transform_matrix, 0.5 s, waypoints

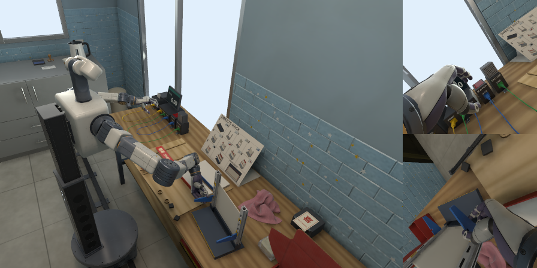R 369 -599 114, -1 -99 -12, -32 12 -94, 16, tips 15 25 124, 15 67 125, 7 45 63, -10 43 56, -22 42 51. L 588 239 191, 53 -31 -79, -73 31 -61, 64, tips 15 -7 124, 24 -86 126, 6 -87 125, -10 -40 66, -22 -39 60. Base. Camera -315 -1251 1176, 57 60 -57, 75 -66 6
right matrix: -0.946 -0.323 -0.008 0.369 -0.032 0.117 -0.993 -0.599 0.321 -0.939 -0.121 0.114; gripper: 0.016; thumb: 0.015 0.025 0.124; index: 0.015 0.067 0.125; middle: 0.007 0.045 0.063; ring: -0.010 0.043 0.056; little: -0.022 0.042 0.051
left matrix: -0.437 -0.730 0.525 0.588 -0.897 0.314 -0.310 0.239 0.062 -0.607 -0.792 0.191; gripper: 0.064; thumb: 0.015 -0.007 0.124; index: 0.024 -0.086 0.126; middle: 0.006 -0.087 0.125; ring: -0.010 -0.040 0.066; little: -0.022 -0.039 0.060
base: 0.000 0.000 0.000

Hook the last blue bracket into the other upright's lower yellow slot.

right matrix: -0.944 -0.330 0.003 0.377 -0.046 0.124 -0.991 -0.600 0.327 -0.936 -0.132 0.114; gripper: 0.001; thumb: 0.016 0.040 0.120; index: 0.017 0.052 0.121
left matrix: -0.437 -0.730 0.526 0.588 -0.897 0.314 -0.310 0.239 0.061 -0.607 -0.792 0.192; gripper: 0.065; little: -0.021 -0.039 0.060
base: 0.000 -0.001 0.000
